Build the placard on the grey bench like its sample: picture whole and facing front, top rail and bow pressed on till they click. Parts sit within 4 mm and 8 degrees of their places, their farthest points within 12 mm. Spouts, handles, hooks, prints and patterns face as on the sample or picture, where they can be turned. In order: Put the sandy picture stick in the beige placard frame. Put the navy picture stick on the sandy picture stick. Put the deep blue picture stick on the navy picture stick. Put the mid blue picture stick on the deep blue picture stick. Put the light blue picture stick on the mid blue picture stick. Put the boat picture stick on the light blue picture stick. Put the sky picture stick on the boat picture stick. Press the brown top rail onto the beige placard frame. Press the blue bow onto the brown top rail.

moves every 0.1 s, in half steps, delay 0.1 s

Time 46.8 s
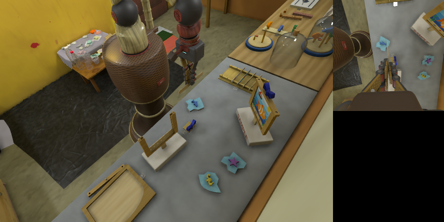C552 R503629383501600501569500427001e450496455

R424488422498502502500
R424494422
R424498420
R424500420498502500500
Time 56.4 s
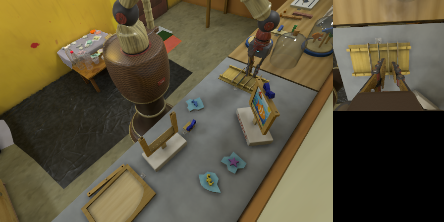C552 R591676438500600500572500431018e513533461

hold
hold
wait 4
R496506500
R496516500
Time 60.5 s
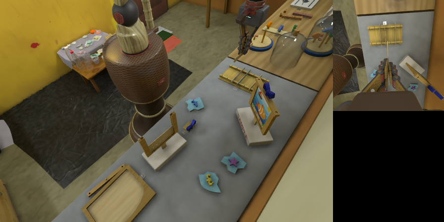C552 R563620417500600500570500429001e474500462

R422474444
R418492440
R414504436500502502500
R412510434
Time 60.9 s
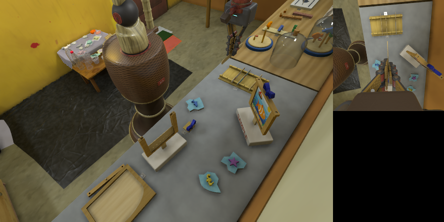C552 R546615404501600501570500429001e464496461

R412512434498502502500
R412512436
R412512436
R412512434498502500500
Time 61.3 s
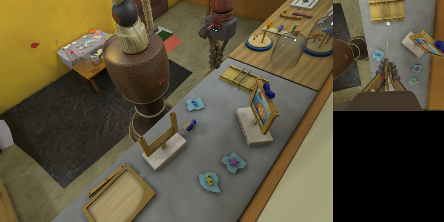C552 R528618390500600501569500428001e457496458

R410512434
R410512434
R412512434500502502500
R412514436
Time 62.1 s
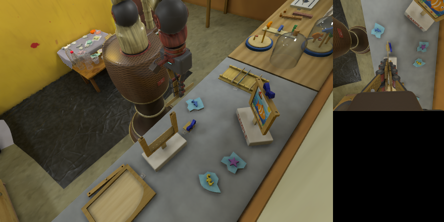C552 R490623362501600501567500426001e448498446

R416512438
R426510444
R440510456
R456508470
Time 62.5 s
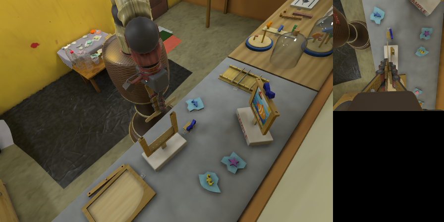C552 R473626350501600501567500425001e444501438

R470504482
R482500490
R492500496500502500500
R496500500
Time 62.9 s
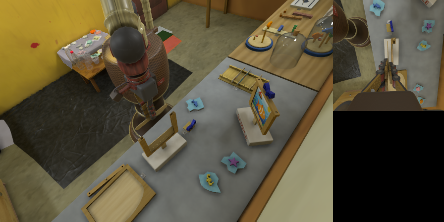C552 R467627345500600500567500425001e443502436

hold
hold
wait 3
R500498506
R502498506
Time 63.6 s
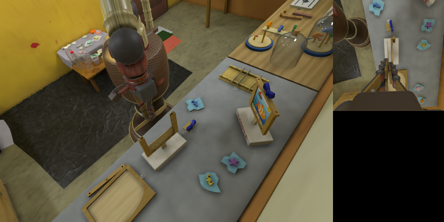C552 R467627345500600500566500425001e443502436

hold
hold
R498500504
hold
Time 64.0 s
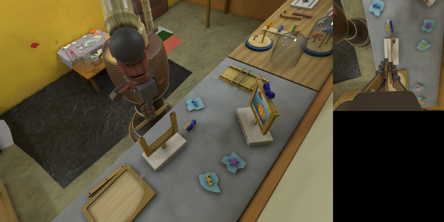C552 R467627345500600500566500425001e443502436

hold
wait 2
R506502496
R512506488
R516514484
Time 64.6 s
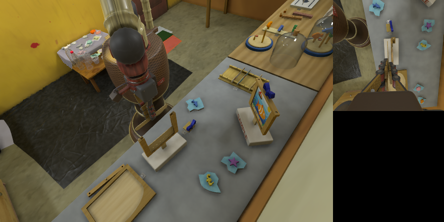C552 R468628345500600500566500425001e443502434

R514522484
R508528492
R502530500
R500530504
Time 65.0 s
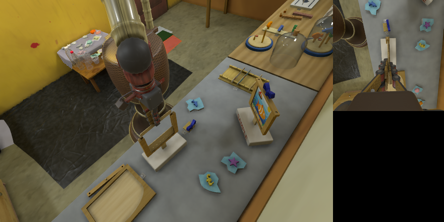C552 R471633341500600501566501425001e445506430

R498532504
R498540504
R498548502
R500554502
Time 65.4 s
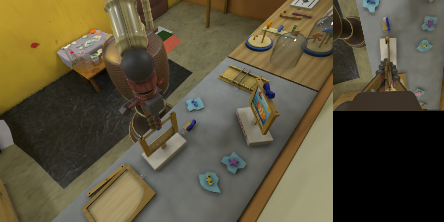C552 R471641341500600501566500425001e446509426

R500552502
R498540504
R498528504
R498516504
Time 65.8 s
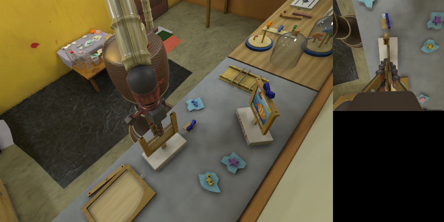C552 R471652341500600501566500425001e447513422

R498508504
hold
hold
R500502504500500500512
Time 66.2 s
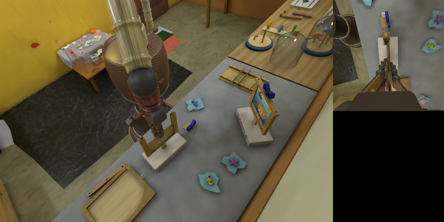C552 R471653341500600500566500425001e447513421

hold
hold
hold
hold
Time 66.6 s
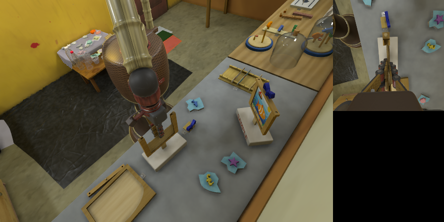C552 R471654341500600500566500425009e448514421

hold
hold
hold
hold
R498486502
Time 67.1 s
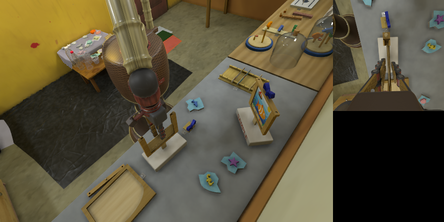C552 R471654341500600500566500425018e448513421

R498470502
R498446504
R500426506
R506410508
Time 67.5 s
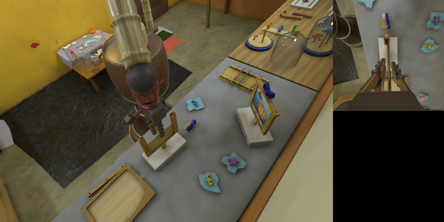C552 R471645341500600500566500425018e446509426

R514410516
R530430532
R550454548502498500500
R566478562
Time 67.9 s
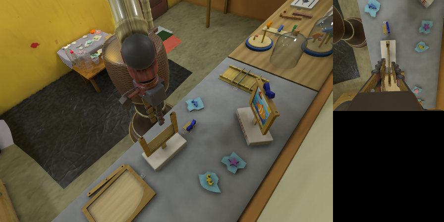C552 R476629346500600500566500425018e447502436

R576494574500498500500
R578502578500498500500
R578504576
R576510574502498498500
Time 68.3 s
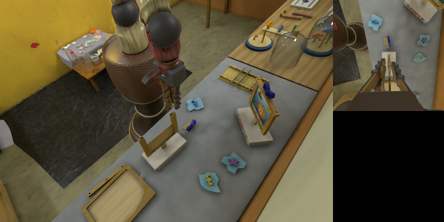C552 R493627361499600499567500426018e451499445

R576514574
R576522574502498498500
R576528574500498498500
R574534572500498498500
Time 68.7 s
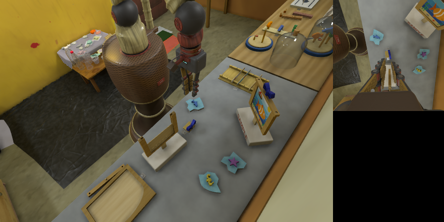C552 R510631377499600500568500427018e458499450

R574536570
R572538570502498498500
R572540570
R572540570500498498500
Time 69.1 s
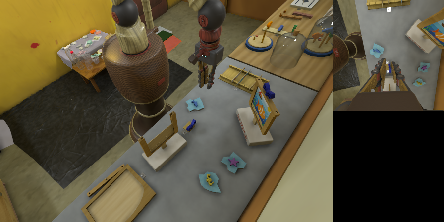C552 R527639392499600500569500428018e466502452

R572538568500498498500
R572540568502498498500
R572540568
R572540568500498498500
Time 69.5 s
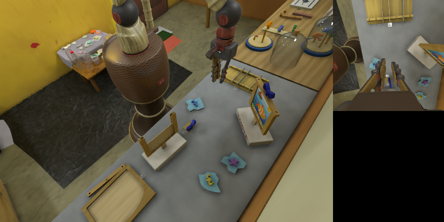C552 R543648407499600500570501429018e477507454

R572538568
R572538570502498498500
R572540568
R574540568500498496500
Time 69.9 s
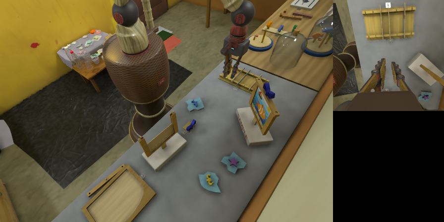C552 R560656422499600500571501430018e490513458

R574538568500498496500
R572538568
R568538564502498498500
R558540554
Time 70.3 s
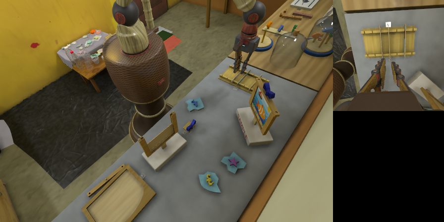C552 R576665437499600500572500430018e502522463

R544542540
R524540522
R508532510
R500520502500500498500
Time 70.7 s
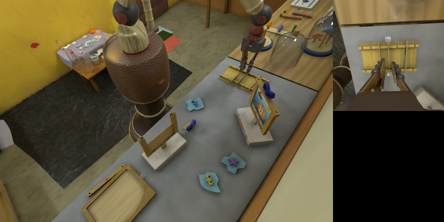C552 R585673444499600500572501431018e509528465

R496510500
hold
R498500500
hold
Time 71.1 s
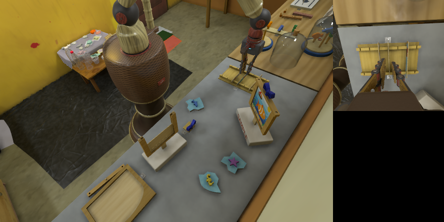C552 R585676444500600500572500431018e510529465

hold
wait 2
R494498498
R494498496
hold
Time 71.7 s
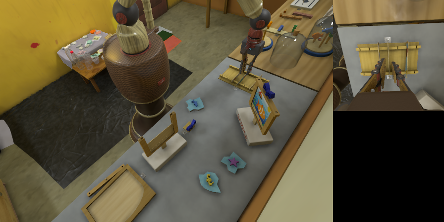C552 R585676444500600500572500431018e510529464

hold
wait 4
R496506500
R496516500
R496528500
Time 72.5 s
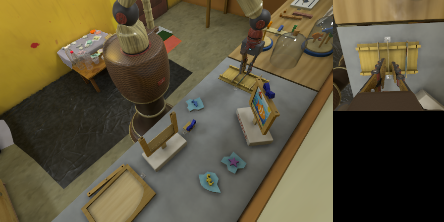C552 R585677444500600500572500431018e510530464

R496534500
R496532500
R498522500
R498510500
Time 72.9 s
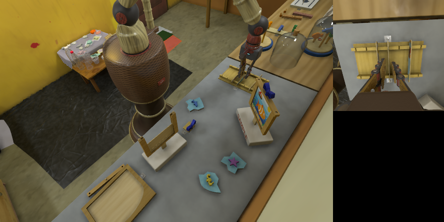C552 R585684444500600500572500431018e513534463

R496506500
hold
hold
R498498502500500500482
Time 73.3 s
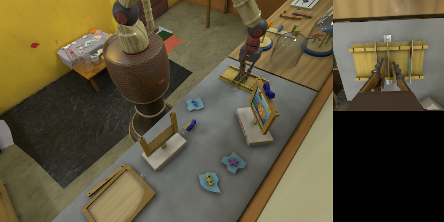C552 R584685443500600500572500431018e513535463

hold
hold
R496498500
hold
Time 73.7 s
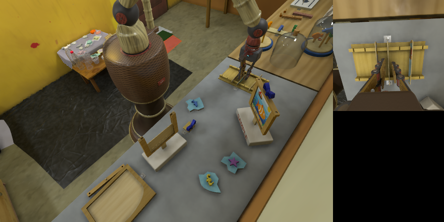C552 R585685444500600500572500431015e513535463

hold
hold
hold
hold
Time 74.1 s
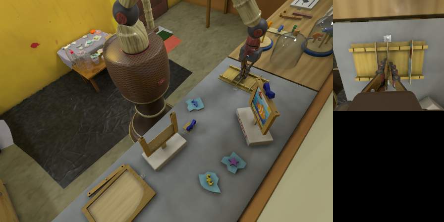C552 R585685444500600500572500431001e513535463

hold
R496488500
R496472500
R496450498
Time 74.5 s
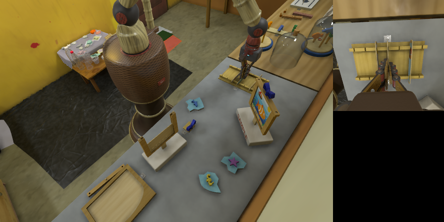C552 R584683443500600500572500431001e512533464

R492434496
R482430488500506500500
R474436480500514500500
R466448474500524500500
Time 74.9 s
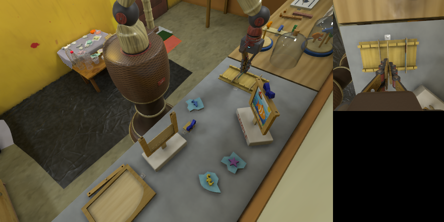C552 R581669441500600500569500427001e505524464

R462460468500532500500
R456470464500536502500
R454472464500538502500
R452474464500538502500
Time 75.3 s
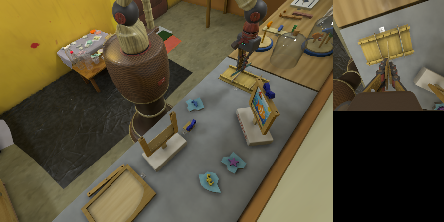C552 R573661433500600500547500412001e497517461

R452474464500536500500
R452476462500536500500
R454476462498536502500
R454474462498536502500
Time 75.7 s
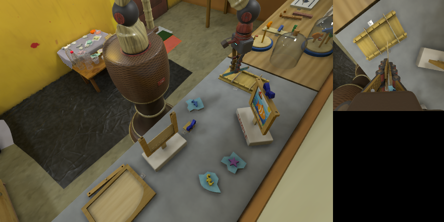C552 R563656425500600500522500402001e489513459

R454476464500536500500
R454474464500538500500
R452476464500538502500
R452474462500536500500
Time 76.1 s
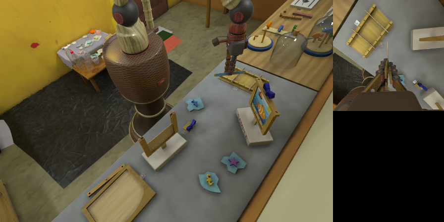C552 R553651417500600500493500400001e481508457

R452476462500536500500
R454474462498536502500
R454476462498536502500
R454476462500536500500
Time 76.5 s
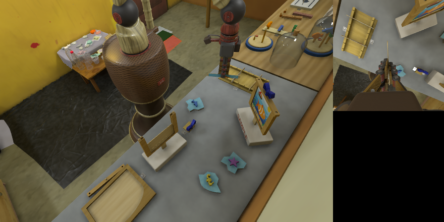C552 R543646409500600500466500406001e474505456

R452474464500538500500
R452474464500538502500
R452476464500536502500
R454476462498536500500
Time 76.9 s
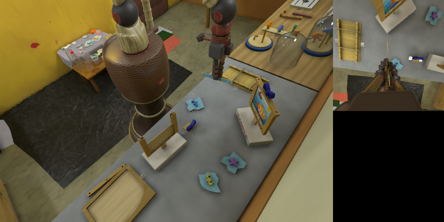C552 R533640401500600501441501419001e467502455

R452476462498536500500
R452476462500536502500
R454474462500536502500
R454476462500536500500
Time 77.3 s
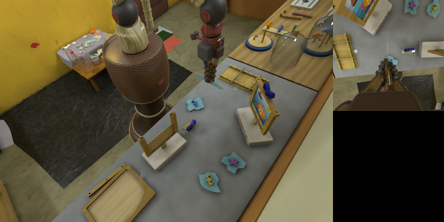C552 R523635392500600500421500438001e461500454

R452476462500538500500
R452476462500538500500
R452478462498536502500
R452482462498536502500
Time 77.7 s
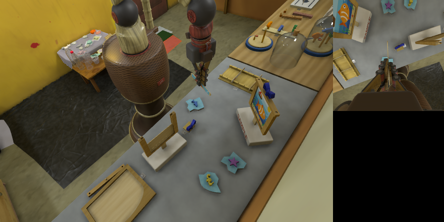C552 R513630384500600500407500463001e456498454

R452484462500536500500
R450486462500536500500
R450488462500536502500
R450490460498536502500
